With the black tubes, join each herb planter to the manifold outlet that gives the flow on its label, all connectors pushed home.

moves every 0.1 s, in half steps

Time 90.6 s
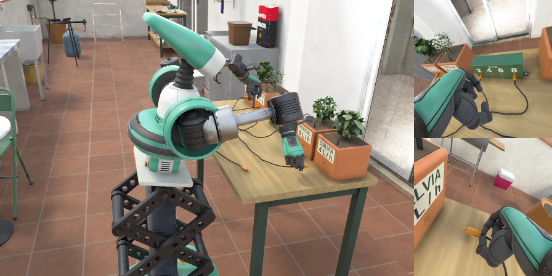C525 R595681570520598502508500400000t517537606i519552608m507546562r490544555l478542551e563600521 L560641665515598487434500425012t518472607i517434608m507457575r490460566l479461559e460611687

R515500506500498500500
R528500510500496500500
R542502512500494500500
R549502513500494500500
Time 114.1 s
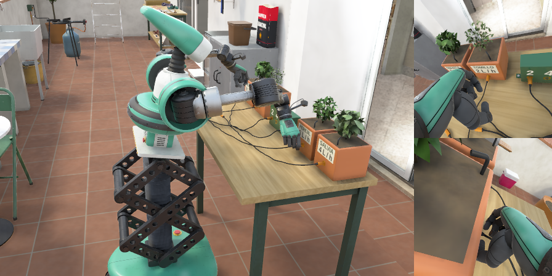C525 R601681617519598502512500401012t518528606i517567607m506543574r490540566l478539560e554603572 L550641717515598487435500424012t518472607i517434608m507457575r490460566l479461559e449611738

R482458496
R466448492
R448446488
R431452483
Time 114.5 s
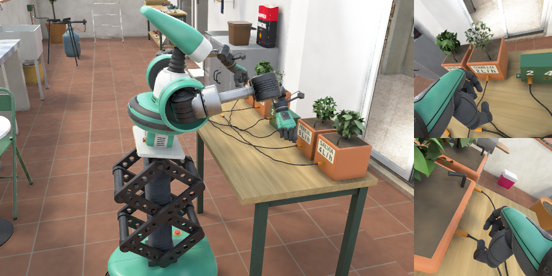C525 R595671616519598503512500401012t518528606i517567607m506543574r490540566l478539560e554596567 L550641717515598487435500424012t518472607i517434608m507457575r490460566l479461559e449611738

R426460480
R431466483e493464471
R449476487e490468482
R475488494e493480492
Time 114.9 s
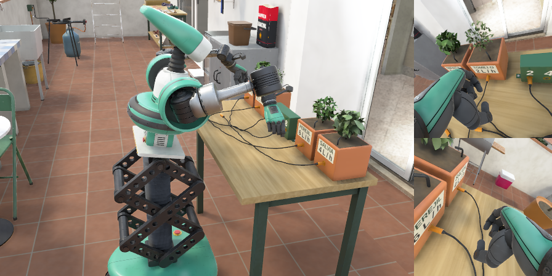C525 R581663613519598503513500401012t518528606i517567607m506543574r490540566l478539560e552588560 L550641717515598487435500424012t518472607i517434608m507457575r490460566l479461559e449611738

hold
hold
hold
hold
